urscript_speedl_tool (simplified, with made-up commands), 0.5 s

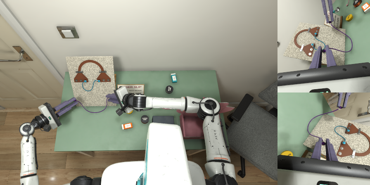R -160 1024 390, -64 69 34, -35 -66 67, 14. L -348 1009 363, 67 32 67, 30 71 -64, 14. Base. Camera 1165, 0 92 38, 100 0 0

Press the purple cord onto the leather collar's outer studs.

right: speedl(in_tool([0.000, 0.008, 0.002, 0.01, 0.00, -0.12]), a=5)
right: rq_move(254)
left: speedl(in_tool([-0.005, -0.006, 0.010, -0.03, 0.05, 0.11]), a=5)
left: rq_move(255)
set_base([0.001, 0.000, 0.000])
